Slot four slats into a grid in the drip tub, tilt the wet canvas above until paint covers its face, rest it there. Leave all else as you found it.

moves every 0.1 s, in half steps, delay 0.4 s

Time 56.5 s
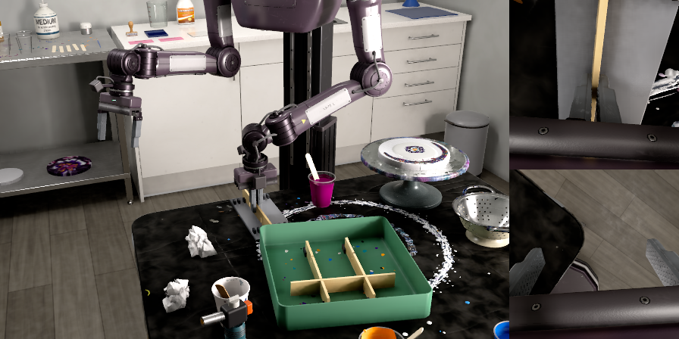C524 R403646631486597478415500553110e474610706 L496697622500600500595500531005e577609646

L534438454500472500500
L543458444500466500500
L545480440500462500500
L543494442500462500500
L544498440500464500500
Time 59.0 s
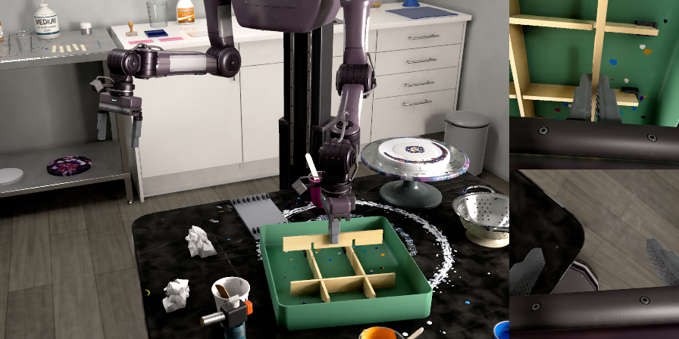C524 R403646631486597478415500553110e474610706 L542685557500600500490500600005e565610643

hold
L502500500
L502504500
L502508500500500502500
L502508502
L500508502
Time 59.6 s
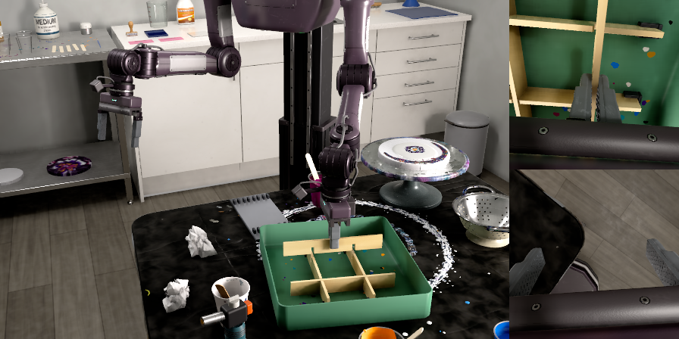C524 R403646631486597478415500553110e474610706 L542687558500600500490500600005e565610642

L500510502
L500510500
L500510502
L500512502
L500512502e491500496
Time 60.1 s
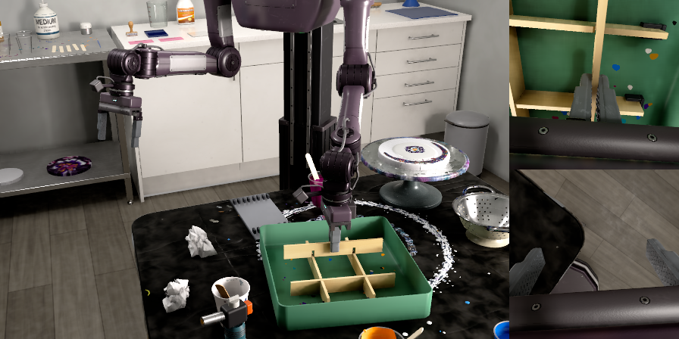C524 R403646631486597478415500553110e474610706 L542690557499600500490500600005e565610642

L502510502
L502512502
L500512502
L502514502
L500512502
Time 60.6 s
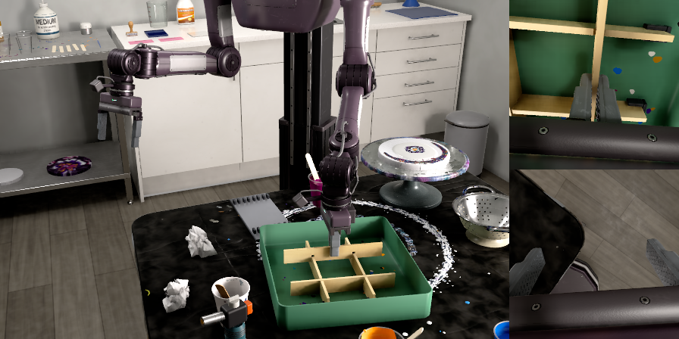C524 R403646631486597478415500553110e474610706 L542693557500600500490500600005e565609641

L500510502
L500512502
L500512502
L502510500
L502508500
